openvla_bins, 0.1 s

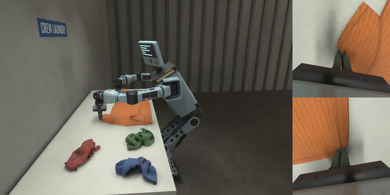R -308 27 2223, 2 96 28, -100 3 -6, 5. L -398 182 1727, 2 95 30, 100 -3 4, 4. Base. Camera 1489, -2 -96 -29

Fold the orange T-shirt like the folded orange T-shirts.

128 128 128 128 128 128 14 128 128 128 128 128 128 13 128 128 128
